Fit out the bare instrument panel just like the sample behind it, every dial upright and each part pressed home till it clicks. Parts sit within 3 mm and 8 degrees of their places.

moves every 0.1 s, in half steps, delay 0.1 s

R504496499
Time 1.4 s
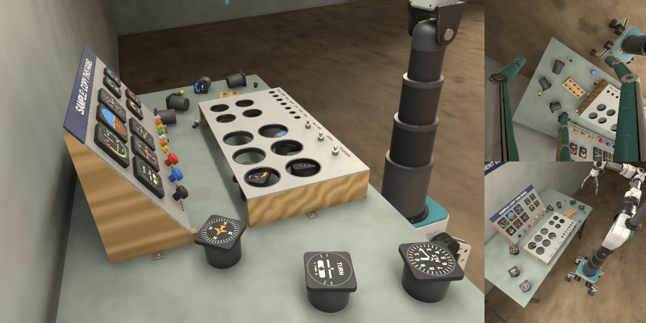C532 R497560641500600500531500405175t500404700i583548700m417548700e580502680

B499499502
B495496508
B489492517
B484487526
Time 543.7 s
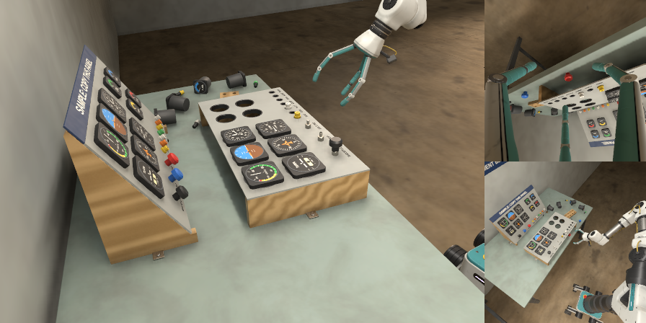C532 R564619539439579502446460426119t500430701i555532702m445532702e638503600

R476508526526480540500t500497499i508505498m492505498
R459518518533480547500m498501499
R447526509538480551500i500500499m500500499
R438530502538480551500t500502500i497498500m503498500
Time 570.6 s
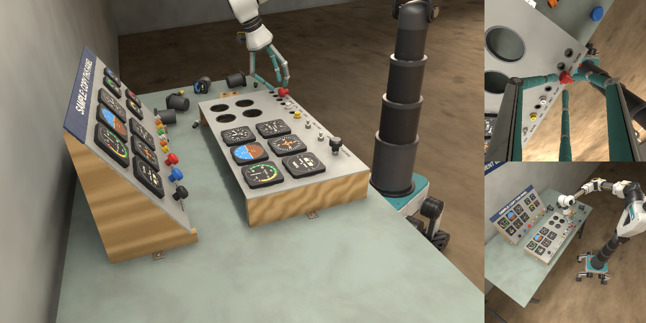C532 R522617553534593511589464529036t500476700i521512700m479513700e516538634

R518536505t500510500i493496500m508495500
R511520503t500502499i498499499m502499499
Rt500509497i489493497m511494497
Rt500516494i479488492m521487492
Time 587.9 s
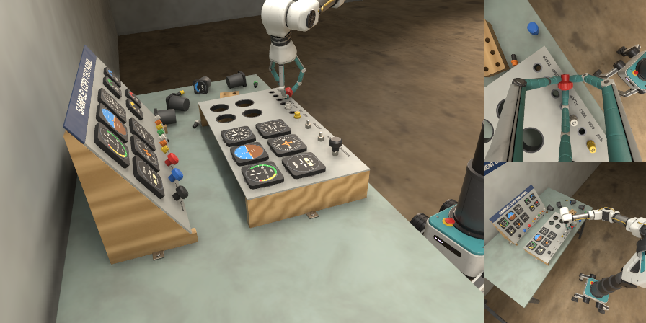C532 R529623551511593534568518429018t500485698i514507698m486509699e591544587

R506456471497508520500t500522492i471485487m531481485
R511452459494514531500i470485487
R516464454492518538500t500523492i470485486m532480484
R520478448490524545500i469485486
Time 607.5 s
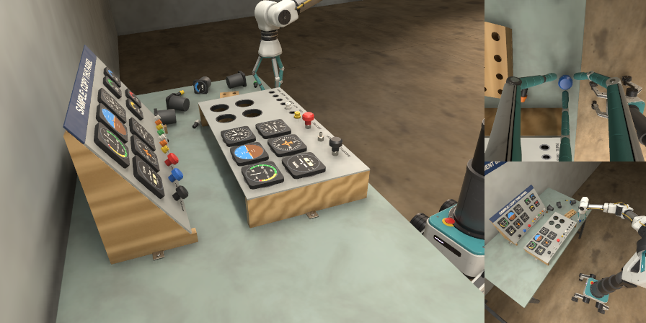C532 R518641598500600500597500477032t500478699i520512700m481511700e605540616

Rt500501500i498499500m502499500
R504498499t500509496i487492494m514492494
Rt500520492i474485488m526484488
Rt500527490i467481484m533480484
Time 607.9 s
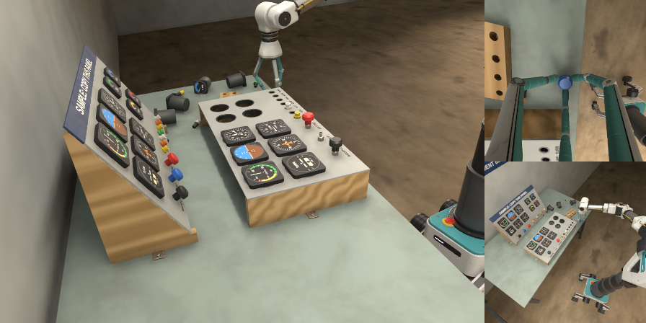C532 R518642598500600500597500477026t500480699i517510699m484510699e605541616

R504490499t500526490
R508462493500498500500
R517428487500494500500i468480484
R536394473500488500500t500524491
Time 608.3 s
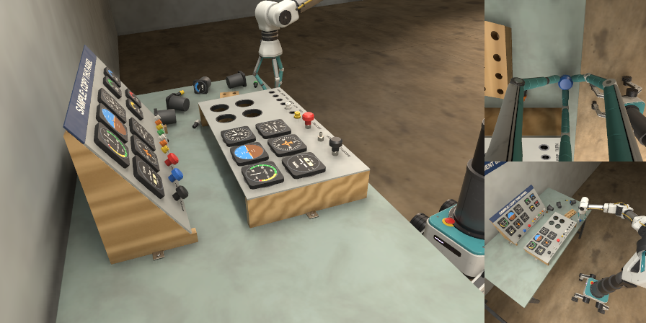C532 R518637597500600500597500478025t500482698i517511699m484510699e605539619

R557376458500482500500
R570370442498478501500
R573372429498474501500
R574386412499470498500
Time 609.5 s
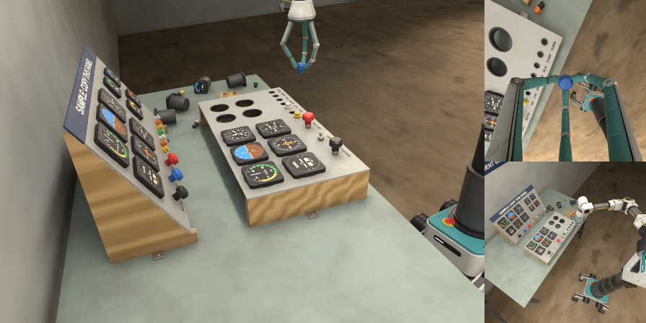C532 R542603554500600500597500524025t500481698i517510699m484510699e604532621

R533498349500462500500
R533498349500464500500
R532496355500464500500
R528496375498470501500
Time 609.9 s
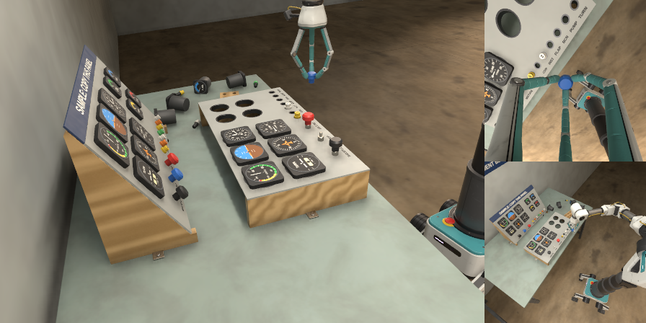C532 R547603530500600500590499543025t500481698i517510699m484510699e597540606

R524496391498472501500
R522498389498474501500
R518500378500472500500
R511506359500470500500
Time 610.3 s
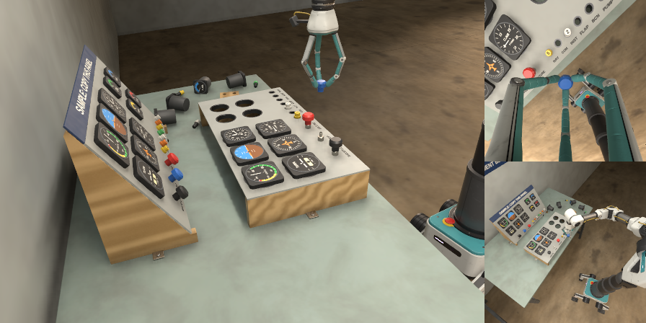C532 R550603511500600500582500557025t500481698i517510699m484510699e592544591

R499512348501470502500
R480520347499474502500
R466526356499478502500
R462534384499484502500
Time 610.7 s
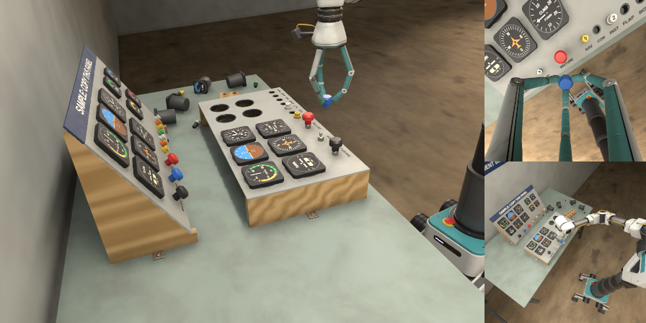C532 R548606487501600500572500569025t500481698i517510699m484510699e588545569

R466536414499488502500
R479530450
R490516474
R497508488
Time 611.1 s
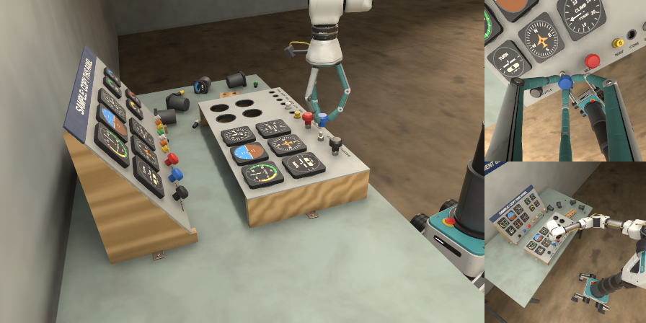C532 R543611475500600500569500573025t500481698i517510699m484510699e587545556

hold
hold
hold
hold
R503510497503500497500t500528489i462475479m538478479
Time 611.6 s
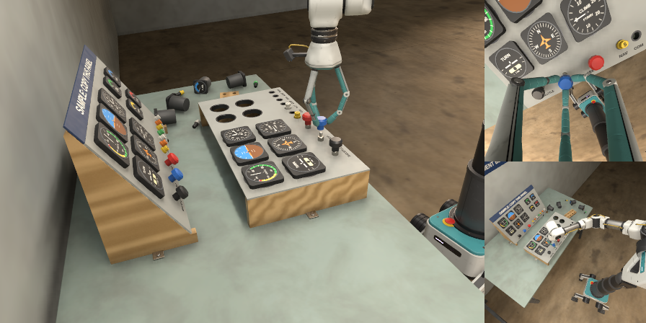C532 R543612475500600500569501573025t500481698i517510699m484510699e587545556

R503522495505500494500t500537484i453470471m548472471
R504534493t500538483i451469469m549471469
R503540495
R504542499502500499500t500538483
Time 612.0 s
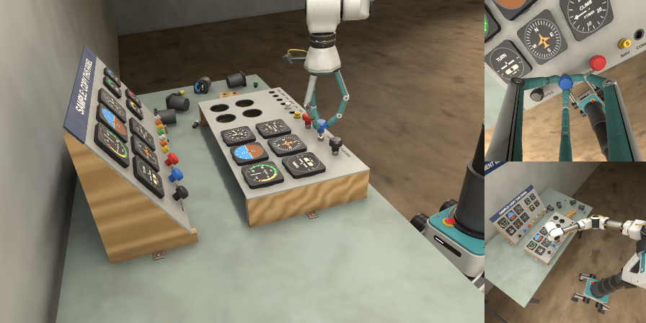C532 R543616474502600501569497573024t500482698i517510699m485510698e588546553

R502542499i450469469
R504540501
Rt500539482i450471470m548470470
R502524501
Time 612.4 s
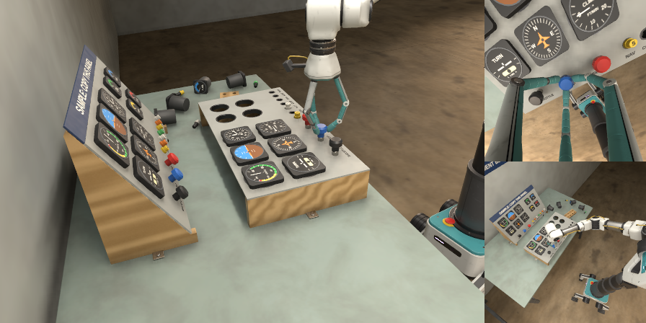C532 R543618474501600502569498573024t500483697i517511698m485511698e588546552

R502512501
R505498503
R505488503
R505488503
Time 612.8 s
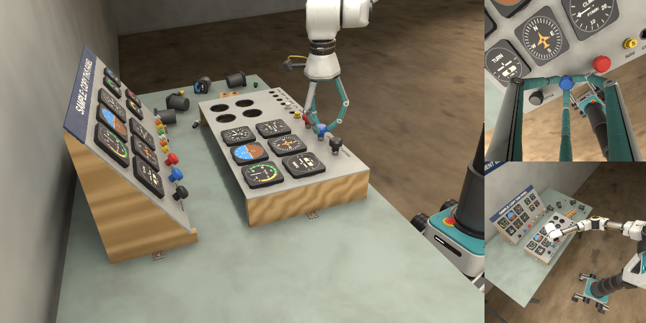C532 R543618474502600502569497573024t500483697i517511698m485511698e588546552

hold
hold
hold
R504492501t500520493i473484489m526484489
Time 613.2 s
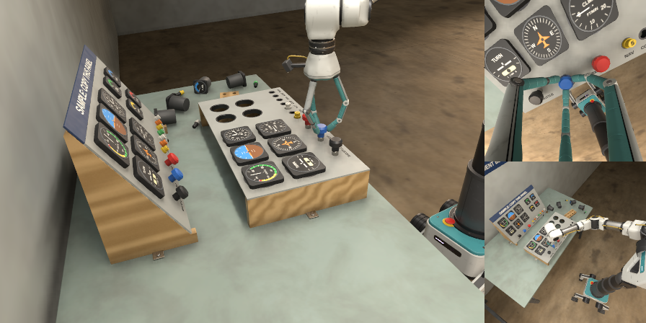C532 R543617474503600502569497573024t500482697i517511698m485510698e588546552

R502496501t500501500i500500501m500500501
R502496499t500499500i501501500m499501500
R502492499t500499499
R502472499t500499499i501501499m500501499
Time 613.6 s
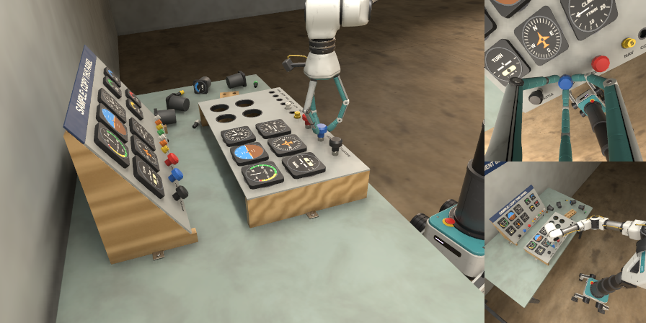C532 R543617474502600502569497573029t500479698i519512699m483512699e588546552

R502448499t500497503i501500501m497500501
R502434499t500499501i496497499m504496499
R504434499t500506499i488492497m511492497
R504454499t500500501i501500500m498501500
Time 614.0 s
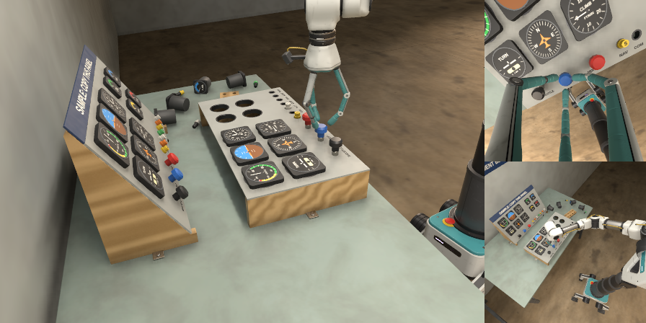C532 R543610474502600502569497573027t500478698i517510698m484510699e586543553

Rt500497502i506503502
hold
Rt500499500
hold
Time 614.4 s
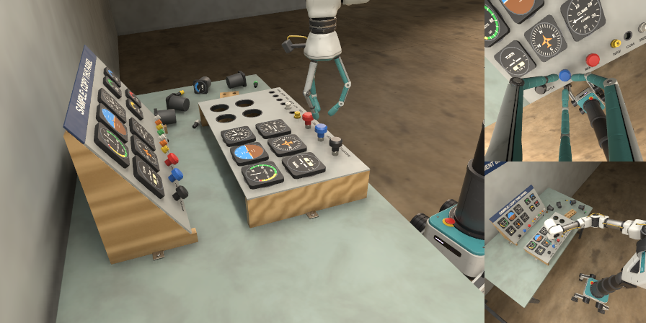C532 R543606474502600502569497573033t500477700i520511700m480512699e586542553

hold
B500498501
B501492503
B502482507
B503471511
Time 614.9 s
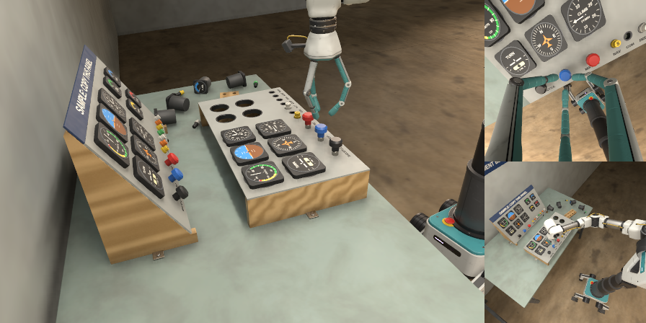C532 R543606474502600502568497573033t500477700i520511700m480512699e584542555

B504462515
B505454517
B505447520
B506442523
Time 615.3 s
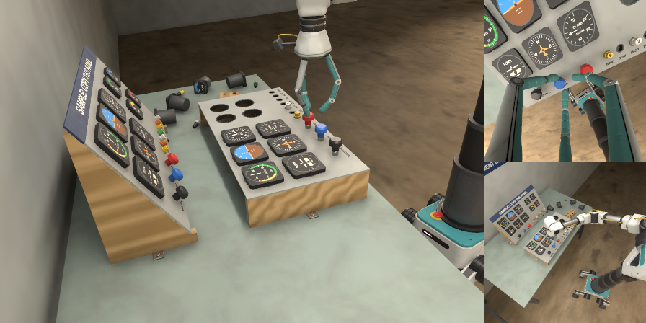C532 R535606482502600503565497576033t500477700i520511700m480512699e572542566

B507438525
B508435525
B508433526
B508432526
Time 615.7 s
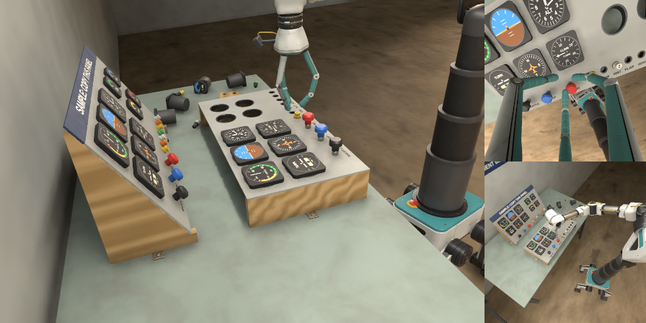C532 R523606493502600502559497581033t500477700i520511700m480512699e553542579

B508433526
B507435525
B507439524
B506444522
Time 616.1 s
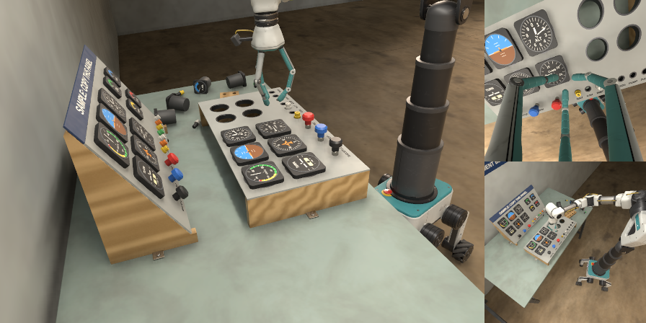C532 R509606504502600502553497585033t500477700i520511700m480512699e533542591

B506451519
B505458516
B504467513
B502476510
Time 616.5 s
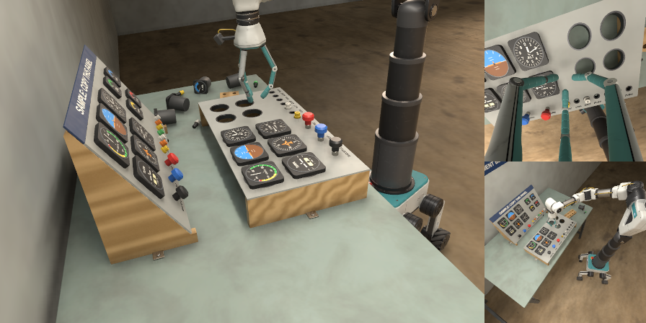C532 R499606510502600502548497588033t500477700i520511700m480512699e520542597

B501485506
hold
hold
R505498503
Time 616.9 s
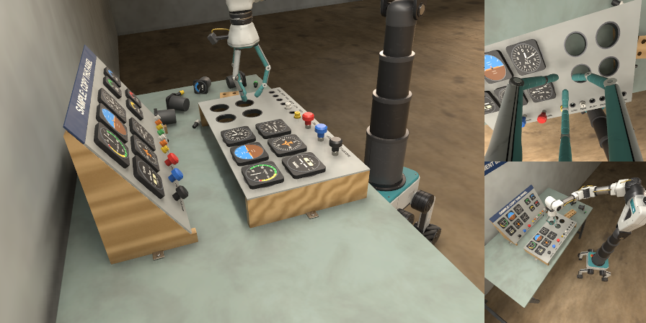C532 R497606512502600503547497588033t500477700i520511700m480512699e517542598

R506504534496506501500
R503512574494512500500
R503520618487522498500
R505524644482530497500
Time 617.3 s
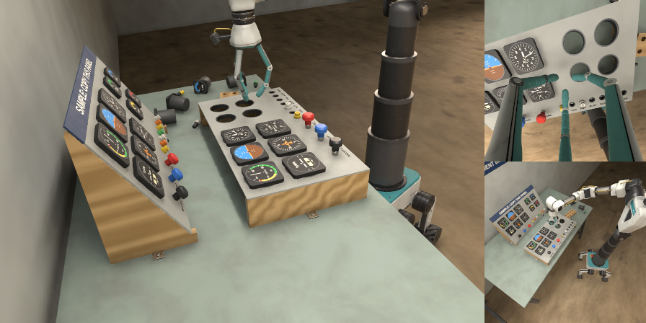C532 R498607517501600501550499587033t500477700i520511700m480512699e516545610

R509526658479538494500
R510526662477544492500
R512526661472552490500
R514528661469558488500
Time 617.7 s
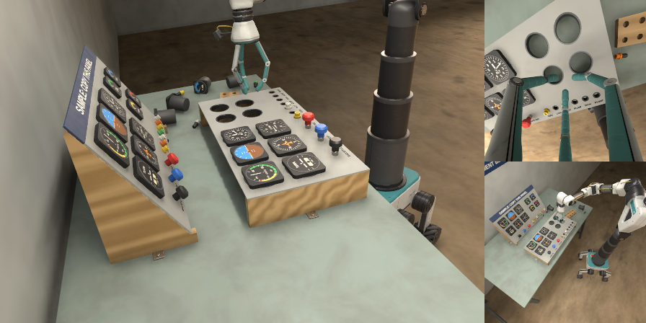C532 R498612542503599488568507573033t500477700i520511700m480512699e517549645

R514526663467560487500
R514526663467562487500
R513522663466562483500
R512522661465560481500
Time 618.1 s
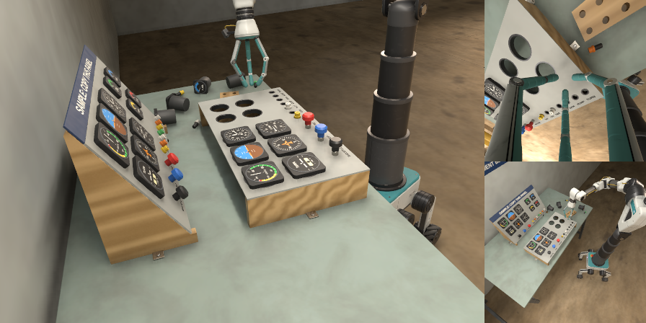C532 R500617567502595468589512544033t500477700i520511700m480512699e526536682

R513518657464558477500
R514514648465554475500
R512508617472542477500
R509502581480528483500
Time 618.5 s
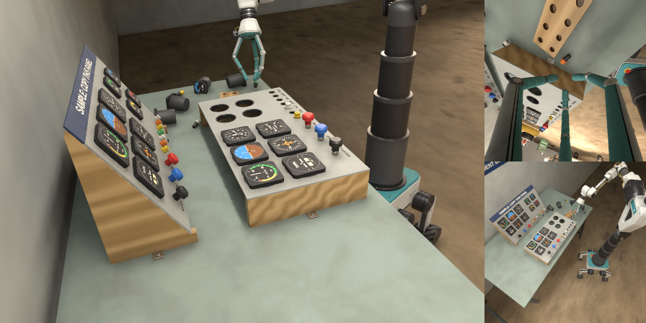C532 R501620592501587450599505511033t500477700i520511700m480512699e528500697

R505498551486518489500
R507498538490514493500
R508500535491512492500
R506502536494512493500
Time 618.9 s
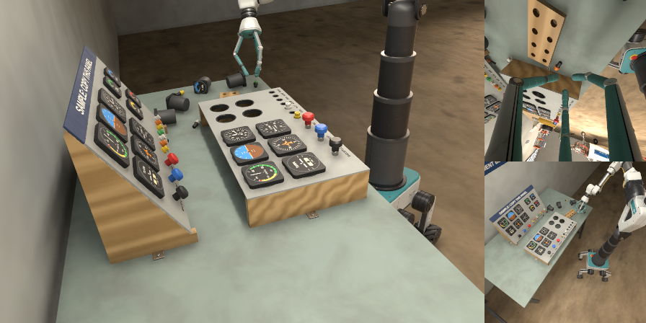C532 R501620601501582443600499500033t500477700i520511700m480512699e527490696

R504502536494512495500
R508502533494512493500
R513502531492512494500
R515502529491510492500e470464455
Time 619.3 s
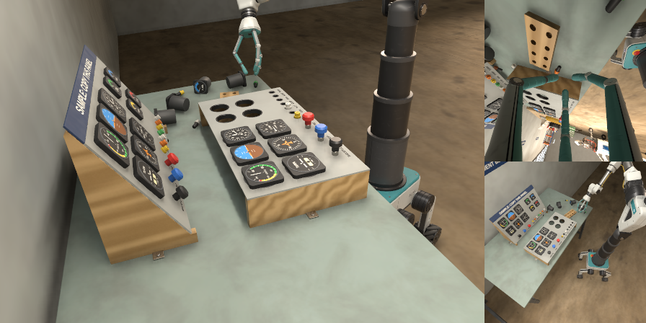C532 R500620607499580440600495492033t500477700i520511700m480512699e525483692

R517504524491508490500e554552563
R517500522491508490500e564560575
R516500527491508492500e571562585
R526512526493508492500e558560570
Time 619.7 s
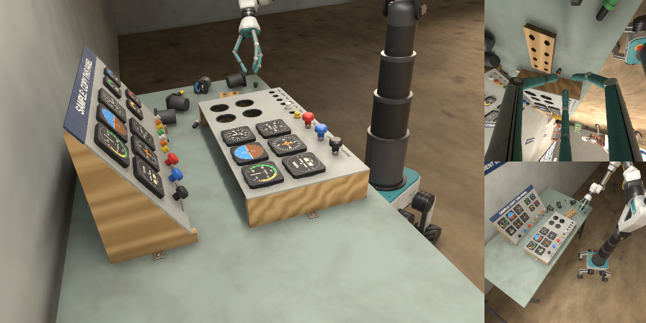C532 R499620612498578437599492487033t500477700i520511700m480512699e528483696

R528516523493508490500e544550552
R523516522493508490500e530542533
R516508525491508492500e526530526
R508504529494508493500e526524524
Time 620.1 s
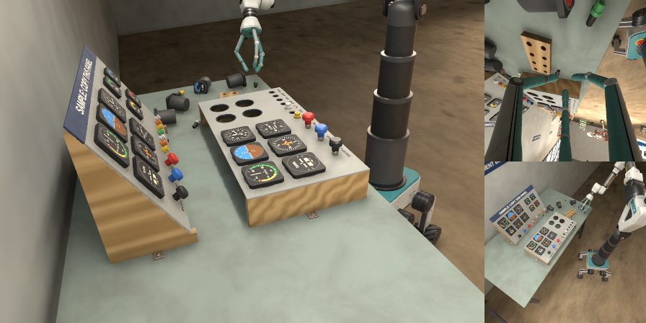C532 R501621616499575434598487483033t500477700i520511700m480512699e535490703

R506500527492508494500e514512513
R507502529494508493500e506504505
R507504529494510493500e502502501
R506506534494510493500e506504505
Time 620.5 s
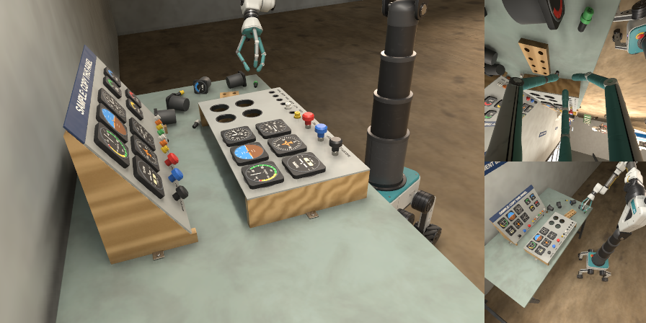C532 R502622620498573431596482479033t500477700i520511700m480512699e537490705

R506506540491512492500e509506508
R505508546491512492500e509510508
R506510548491512490500e506514507
R506510548491512490500e509516508
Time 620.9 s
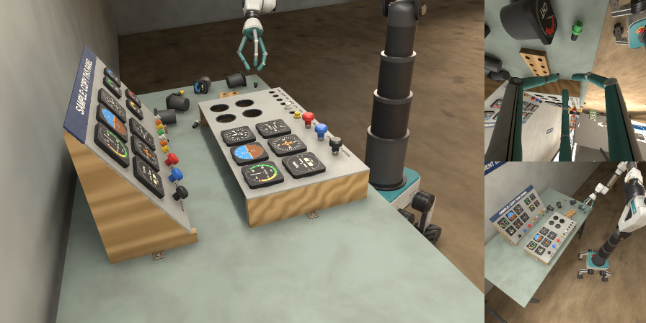C532 R503623627497570428594477474033t500477700i520511700m480512699e539491706

R506510548489514491500e509518508
R508520569488516489500e504526505
R507534596485518486500e494538500
R507540600485516486500e503554503
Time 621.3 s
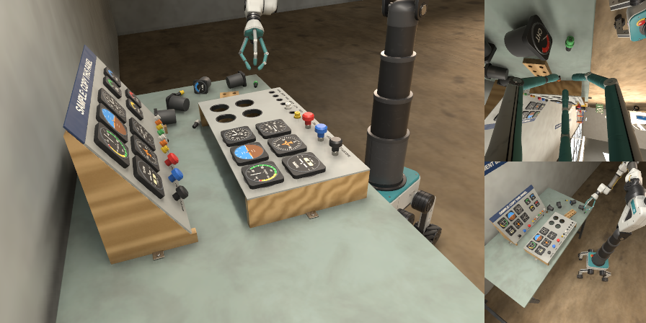C532 R503626636495565425590470468033t500477700i520511700m480512699e540494708

R506544576488512489500e504562507
R507542544493508492500e504560505
R506532521496504495500e500548500
R505520509499502496500e500534500
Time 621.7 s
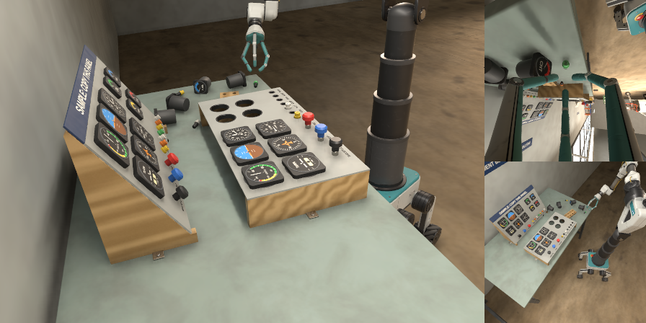C532 R503633648494561421585462464033t500477700i520511700m480512699e542503709

R503510503e507526504
R502504501e519526513
Re530528518
Re543534525
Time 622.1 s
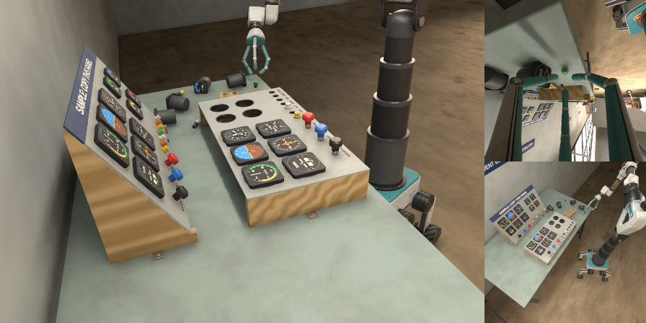C532 R504635649495561421585461464033t500477700i520511700m480512699e545506711

Re555544532
Re562550534
Re520524513
hold
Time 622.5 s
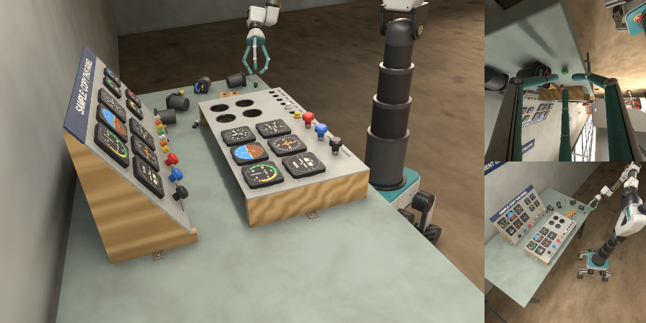C532 R504635649494561421585461464033t500477700i520511700m480512699e555512716

hold
hold
hold
hold
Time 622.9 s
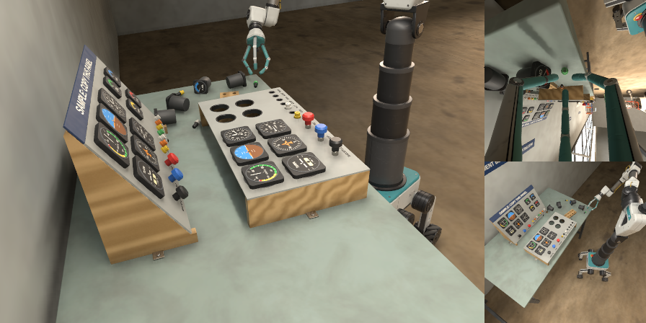C532 R504635649495561421585461464033t500477700i520511700m480512699e554511716

hold
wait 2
R499496498
hold
hold
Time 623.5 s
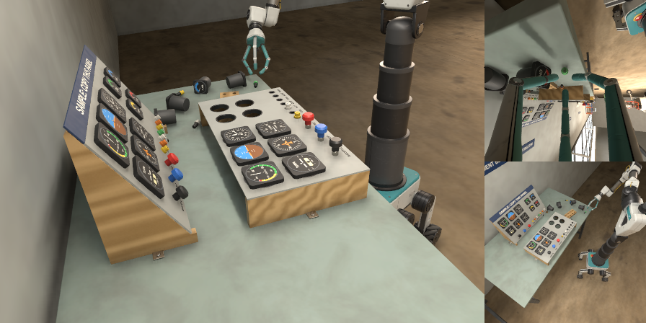C532 R503635649495561421585461464033t500477700i520511700m480512699e554511716

hold
R498516480e465512481
R497534461e440518467
R496542451e430520460
R495538456500502500500e436520460
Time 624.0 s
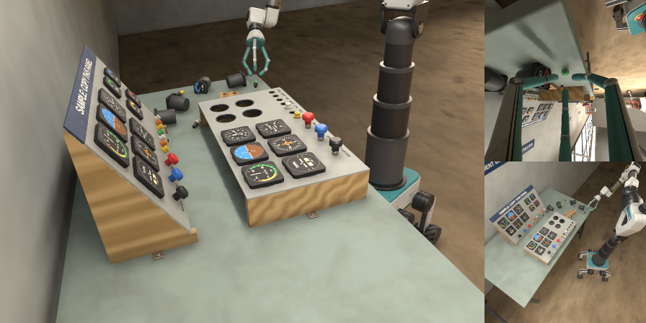C532 R503638645495560421585461464033t500477700i520511700m480512699e548513712

R500532471
R502526485
R502518493
R501512496
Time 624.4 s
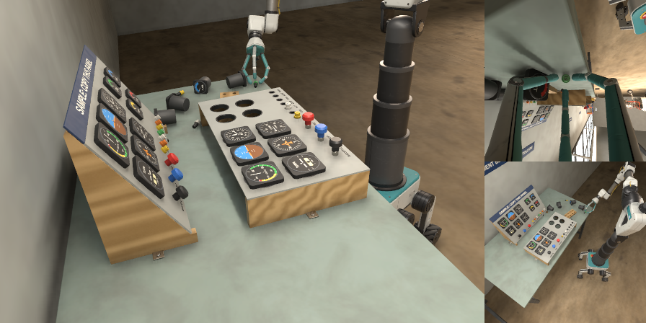C532 R502644641494560420584460464033t500477700i520511700m480512699e541515708

hold
Rt500501500i498498500m501499500
Rt500503501i497496500m503498500
Ri497496500
